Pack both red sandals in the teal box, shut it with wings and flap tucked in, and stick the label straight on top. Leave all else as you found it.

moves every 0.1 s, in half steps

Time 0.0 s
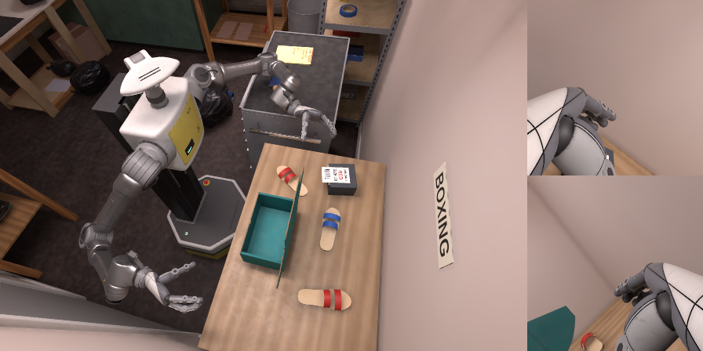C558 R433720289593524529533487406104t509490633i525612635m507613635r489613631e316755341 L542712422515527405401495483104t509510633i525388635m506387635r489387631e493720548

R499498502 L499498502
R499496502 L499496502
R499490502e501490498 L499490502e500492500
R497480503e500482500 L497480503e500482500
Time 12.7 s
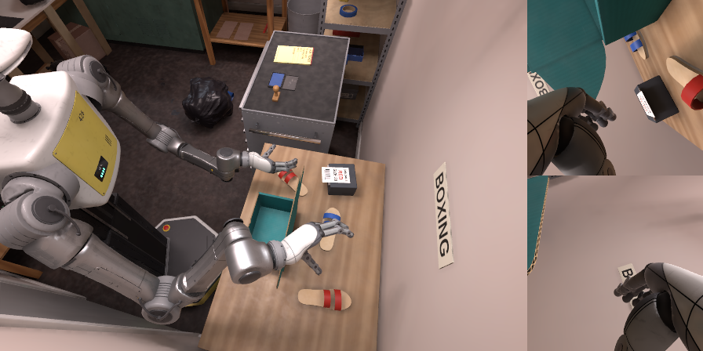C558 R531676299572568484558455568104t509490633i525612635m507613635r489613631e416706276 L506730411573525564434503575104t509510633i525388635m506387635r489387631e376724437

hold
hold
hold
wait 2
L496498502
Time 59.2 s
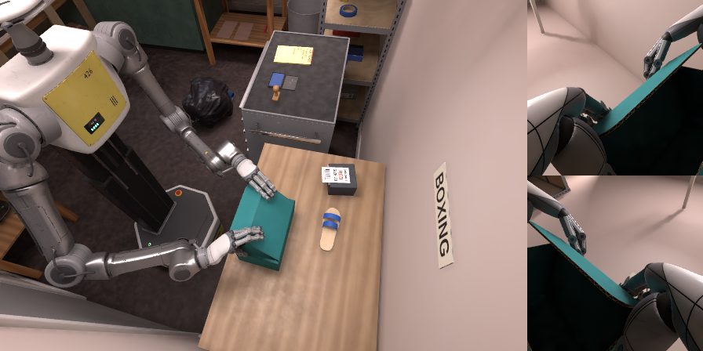C558 R475725321582556514549420535104t509490633i525613635m506613635r489614631e337706302 L488725367563556447475580555104t509509633i525387635m507387636r489387632e386725465

hold
L500500503
Ri500499500
hold
R494492501499502502500t500503501m500496500r500496500
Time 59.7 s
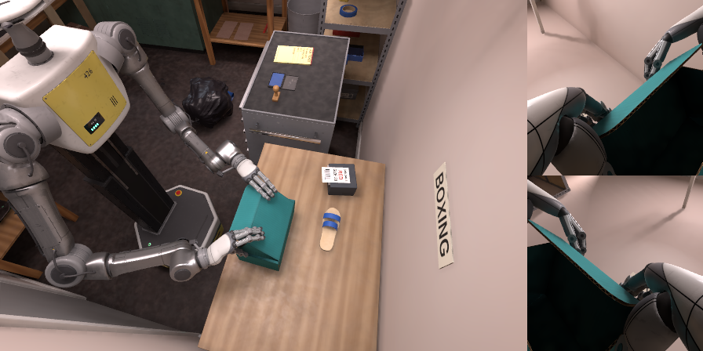C558 R476726321582556514549420534104t509490633i525612635m506613635r489614631e337706302 L488725367563556447475580555104t509510633i525388635m507387636r489387632e386725465

R488480499501504506500t501507501i500501500m500493500r500493500
R480466500503504510500t502510501m500490500r500490500
R473452500505506511500t502511500m500489500r500489500 Li500502500
R470444498503508512500t502509499m500489500r500489500
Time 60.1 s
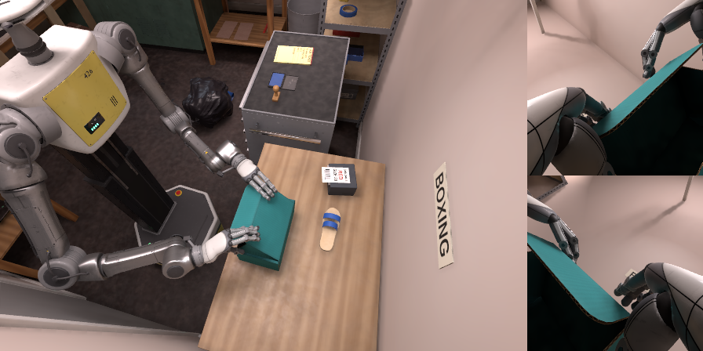C558 R473721321579560512554422532094t510498634i525613635m506604635r489605631e333705300 L488725367563556447475580555104t509510633i525388635m507387636r489387632e386725465

R470442501504508515500t501509500m500489500r500489500
R475442511505506513500t502509500m500489500r500489500
R480450525505506513500m500495500r500495500 Li500498499
R489462539505508513500m500495500r500495500 Li500497499
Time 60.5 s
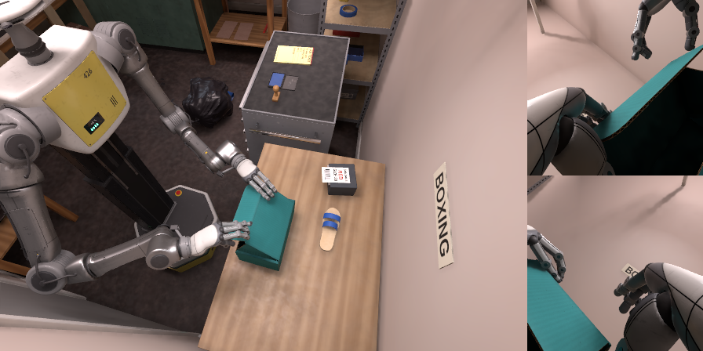C558 R466708322572569510565428525074t512511634i525613635m506590635r489590631e329703296 L488725367563556447475580555104t509511633i525391636m507387636r489387632e386725465

R499478553505508513500t501503500m500497500r500496500
R509492560503508512500t501503500m500497500e533532543 Li500496499
R514502564503506512500t500501500i500498501m501500500r500507500e540534551
R518504564505506513500t500505500i500495502m500499500r500507500e544530551 Li501497499
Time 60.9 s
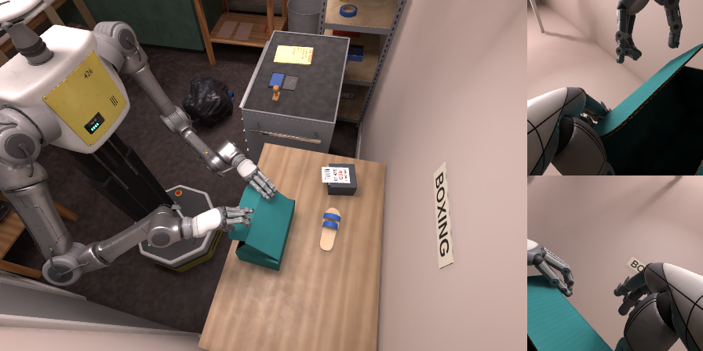C558 R467706332566575509572434519070t513514634i525613635m506587635r489587631e335709305 L488725367563556447475580555104t509510633i524389635m507387636r489387632e386725465

R519502563505508513500t500501500i500497500r500499500e547526551 Li501498499
R517504556505508511500t500501500i500495500r500495500e544520546
R516508546504506508500i500495499e537516538
R516516529501502506500i500496498r500498500e526510529 Li500499500
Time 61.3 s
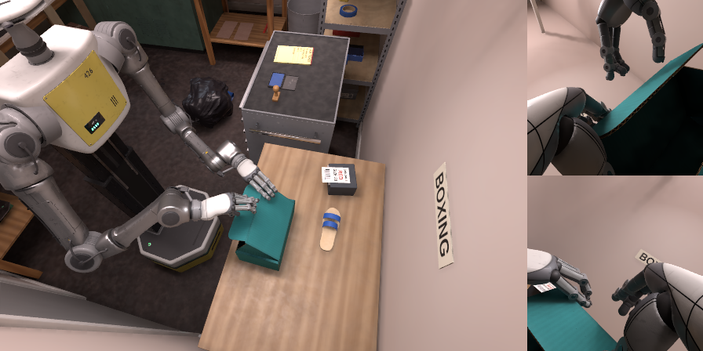C558 R471708346559580508579440512063t513515634i525603637m506586635r489588631e343714315 L488725367563556447475580555104t509510633i525388635m507387636r489387632e386725465

R513524512e514506518
R513530499500500503500i500496499
R515532496499500504500i500493500
R518532496498500506500i500490500
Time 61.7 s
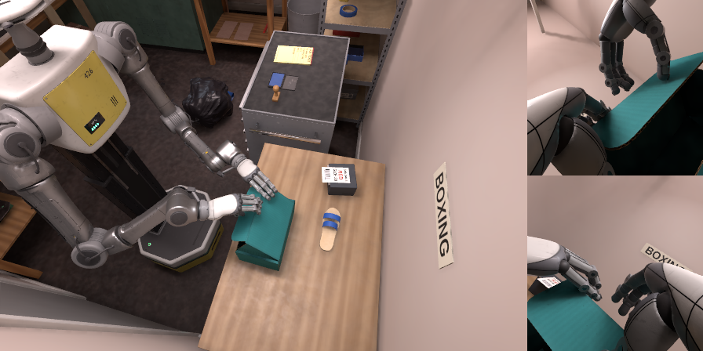C558 R475714346556582508581443512059t513516634i525597635m506586635r489587631e346714317 L488725367563556447475580555104t509510633i525386634m507387636r489387632e386725465

R523530495499500509500i500489500 Li500501500
R523528495499500509500t500504500i500499500m500499500
R520528497498500506500t501510499i500499500m500497499
R508530499500500500500t501514498i500498500m500496499
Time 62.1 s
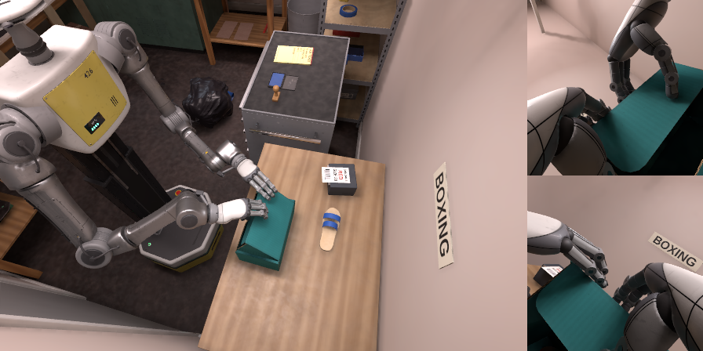C558 R479721345551585507585448512053t513518634i525591635m506585635r489587631e350713317 L488725367563556447475580555104t509510633i525388635m507387636r489387632e386725465

R494534501500500493500t499497500i500495500m500501500
R486538502502500484500t499493501i500494500m500502501
R483540503503500478500t498491501i500494500
R483536503503500478500t499494501i500495500
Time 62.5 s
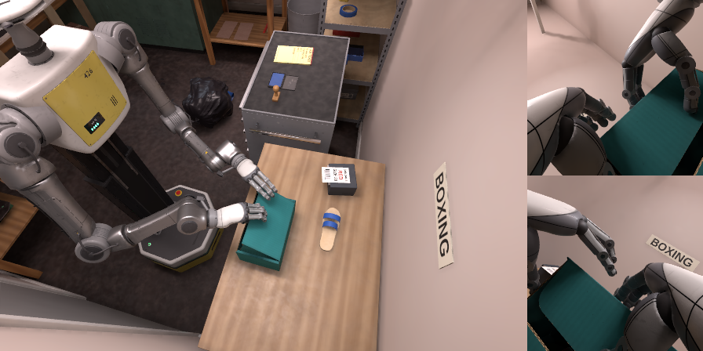C558 R478728345560580509579440512055t513516634i525588635m506586635r489587631e343718323 L488725367563556447475580555104t509510633i525388634m507387636r489387632e386725465

R484528501502502480500t499496500i500495500
R489518502502502487500
R494508501500500493500t500504500i500498500m500499500r500497500
Rt501510499i499497499m500498499r500494500
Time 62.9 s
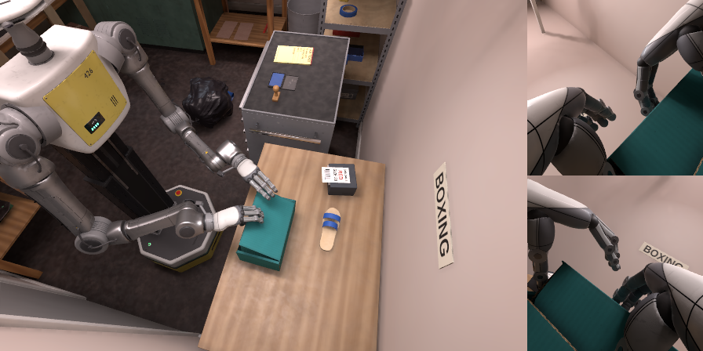C558 R476732346567573510573432510058t512512634i525586636m506586635r489587631e338722330 L488725367563556447475580555104t509510633i525388634m507387636r489387632e386725465

Rt501510499
Rt501508499i499495499
Rt500506499m500498500r500498500
Rt500506500i500494500
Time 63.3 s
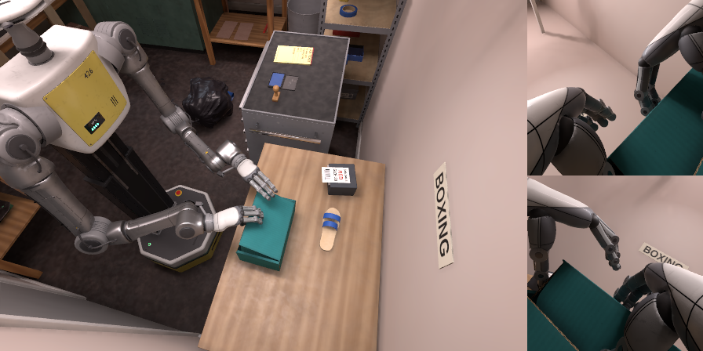C558 R476733346568573509572432510053t513517634i525587635m506585635r489581631e338722330 L488725367563556447475580555104t509510633i525388634m507387636r489387632e386725465

R499496502500502503500t500504500i500496500 L498498503t501495501i500506501m500502500r500503500
R498494503499504509500t500501500i500499500m500500499r500501500 L501496508t501491501i500509501m500506500r500506500
R497492505498508516500t500499500i500501500m500501500 L512500518499498502500t502489501i500511501m500509500r500509500
R497490505498514523500t500499500i500501500m500502500r500502500 L531508532497494505500t502489500i500511500m500511500r500510500
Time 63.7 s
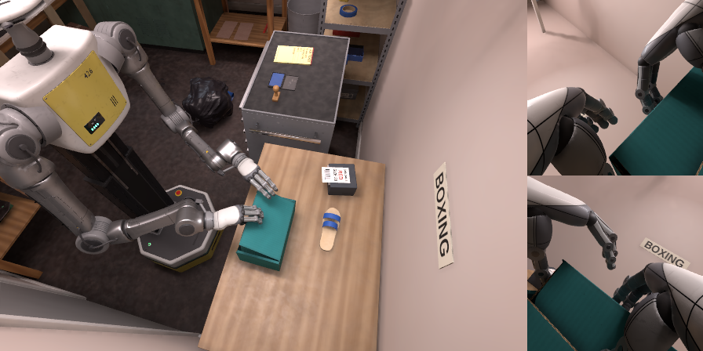C558 R476732346563577507577437508055t513516634i525588635m506585634r489581631e339722331 L489725369563557447474580555091t510502634i525397636m507393636r489392632e387725466

R497488508497518528500t500499500i500501500r500502500 L553516543496488509500t502489500i500511500m500511500r500511500
R496490509498518530500m500501500r500502500 L573522549494484513500t502489500i500511500m500511500r500511500
R495494511500518532500 L584528548492482514500t502489500i500510500m500511500r500511500
R492502511501520530500e543494519 L589530544492478514500t501496500i500504500m500511500r500511500
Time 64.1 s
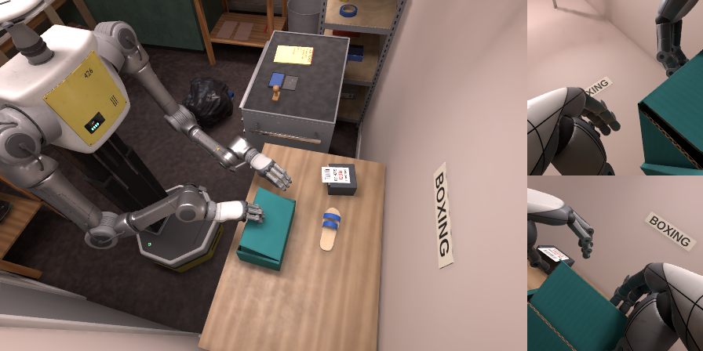C558 R474731347545589499589455497058t513515634i525590635m506588635r489584631e346721335 L504731379563560451462579547064t512488634i525410636m507407636r489406632e392723464

R489512512500520527500e537492507 L590532542491476516500t501497500i500504500m500505500r500505500
R487522511500516520500m500497499e525490493 L589532541490476515500t500497500i500503500m500505500r500505500
R488530506500510514500e514492488 L587532543490474515500
R489536505501506508500i499499500m500495499e502498494 L586534544488472516500t500498500
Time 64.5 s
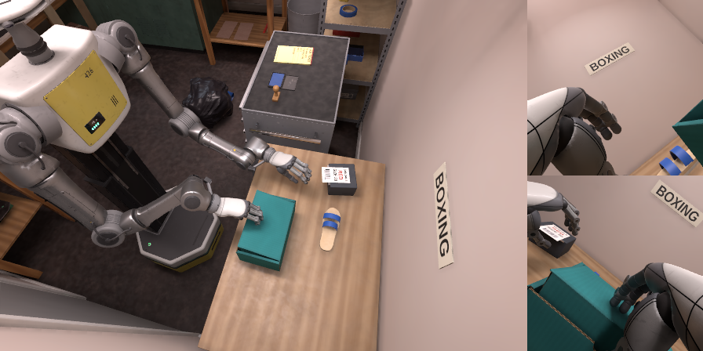C558 R472735349530595495594469485059t513515634i525590635m506590635r489584631e351720335 L525738388564564457446577533054t513484634i525415636m507414636r489414632e401719454

R492536504i500499500e494502501 L585534546487472518500t500501500
R493530503i500499500m500495500e495500497 L585534546487472518500t500499500
R496522502i500499500e498498489 L577532543487472518500
R497512500m500496500 L559524535490478515500
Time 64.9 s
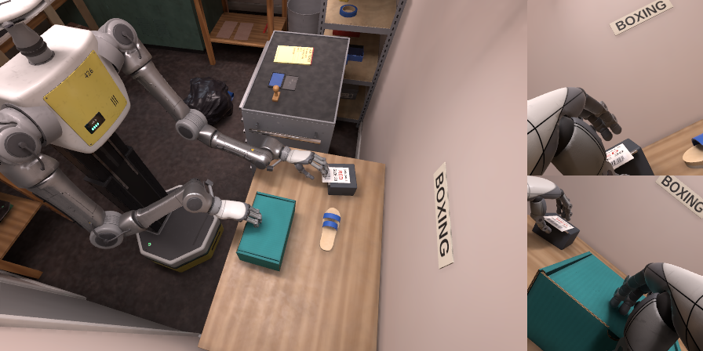C558 R471741349529596495594471484057t513515634i525589635m506587634r489584631e349720334 L542745397563567462433572515053t513484634i525415636m507415636r489414632e414709442

L538514522493484510500
L518504513
hold
hold
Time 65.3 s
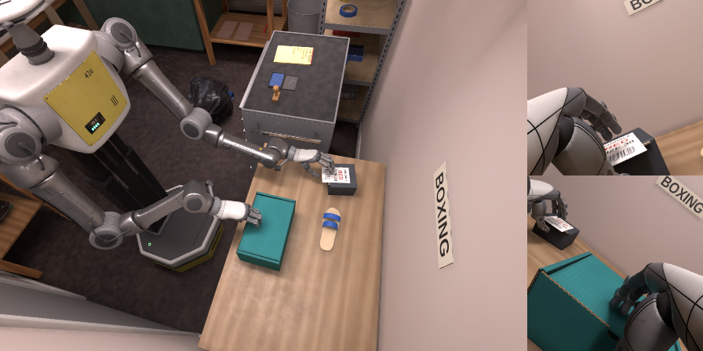C558 R471742349530595495594470484057t513515634i525589635m506587634r489584631e349720334 L549749401563569464427569506052t513483634i525415636m507415636r489415632e419704438

hold
R497490500t500501500i500498500m500497501r500503500 L503500502t500498500i500503500m500503500r500503500
R498476499500500503500t500504500m500500501 L507502500t501495500i500505500m500506500r500505500
R506460495498496506500t501510499i500495500m500499500 L512502501i500505500r500505500
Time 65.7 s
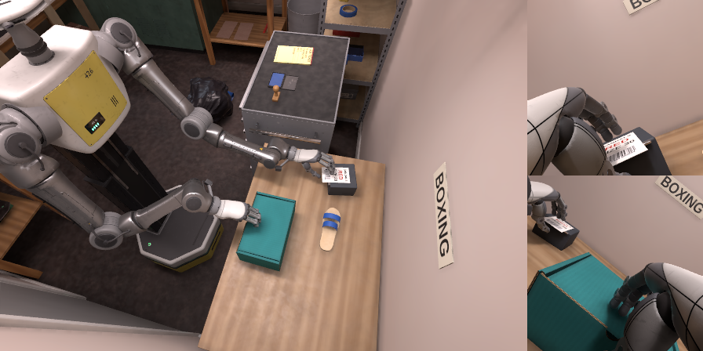C558 R471740349529596495594471484054t513516634i524587635m506585635r489586631e350720334 L550749401563569465427569506048t513481634i525417636m507418636r489417632e421702438

R510452490499490512500t500499500i500499500m500501500 L512500501t501496500i500506500m500506500r500505500
R516456482500482517500t500497500 L506496502t501496500i500506500m500506500r500506500
R524464473499476522500 L503490502i500506500m500506500r500506500
R534468466502472521500 L499486502t501497500i500506500m500506500r500506500
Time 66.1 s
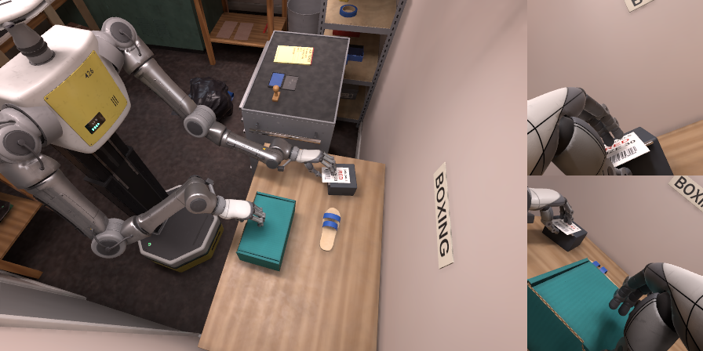C558 R474732346520598497598480494053t513517634i524586635m506586635r489587631e360713323 L552749401563569465427569506036t514477634i525424636m507424636r489423632e424700438

R539470462507470517500 L498484503t501496500i500506500m500506500r500506500
R546478459511470508500 L496486502i500506500m500506500r500506500
R550488457514470500500 L496486502t501496501i500506500m500506500r500506500
R545494454519474491500 L496488502t501496500i500506499m500506499r500506500
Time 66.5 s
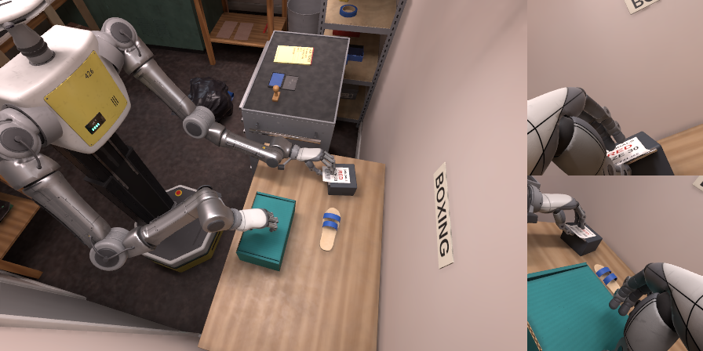C558 R484728337509599507598490518054t513516634i524586635m506586635r489587631e371700311 L553747401563569465427569506024t515472634i525432636m507432636r489431632e422701438

R536496450522478483500 L498488503t501495500i500506500m500506500r500506500
R522498449522482476500 Lt501494500i500505500m500506500r500506500
R512496452521486471500 L494494501i500504500m500505500r500506500
R503492458519488470500 L493496503t501495500i500506500m500506500r500506500
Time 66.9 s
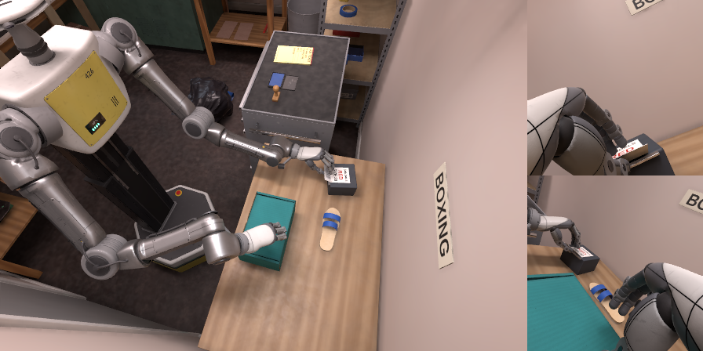C558 R491727327522595524591471530054t513516634i524586635m506586635r489587631e370695304 L553745401563569465427569506011t516466634i525438636m507440636r489439632e422702438

R498486464516490470500 L492500504t501495500i500505500m500506500r500506500
R494484474515492472500 Lt501495500i500506500m500504500
R492482484514492473500 L495500504t501495500
R493484493508494481500 L496500502t501495500
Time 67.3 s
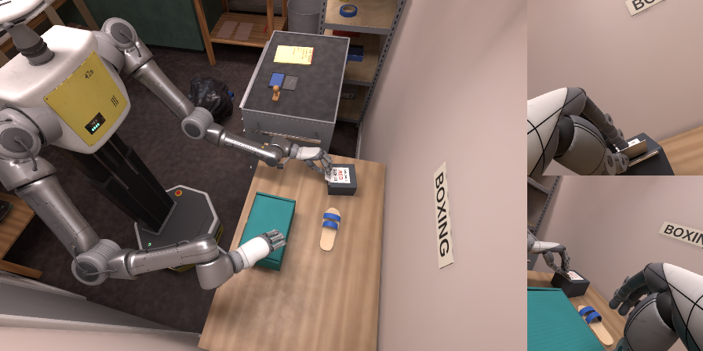C558 R491723321539584537580449531054t513516634i524586635m506586635r489587631e365696301 L552746402563569465427569506000t517461635i525445636m507445636r489444632e421702438

R497490498504498491500 L496500502t501494500
Lt501494500
R498498503501500498500 Lt500496499i499504499m500503499r500502499
R498498503 L500494503t501491496i499507497m499505497r500503499
